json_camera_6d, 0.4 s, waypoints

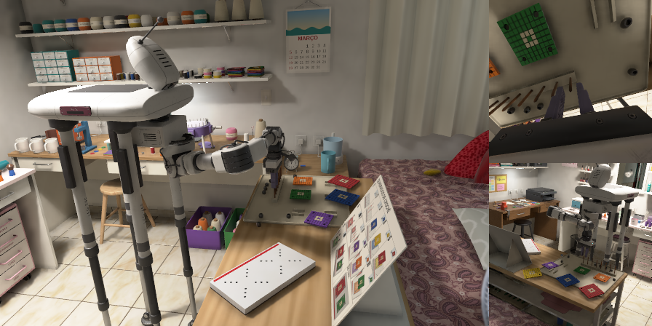R 131 91 1589, 5 94 34, -30 34 -89, 24. Base. Camera 723, -5 -94 -34
{"arm": {"position": [0.131, 0.091, 1.589], "rotation": [0.953, 0.054, -0.299, -0.299, 0.339, -0.892], "gripper": 0.024}, "base": [0.000, 0.000, 0.000]}

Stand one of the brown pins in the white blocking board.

{"arm": {"position": [0.131, 0.108, 1.595], "rotation": [0.953, 0.053, -0.298, -0.298, 0.339, -0.892], "gripper": 0.014}, "base": [0.000, 0.000, 0.000]}
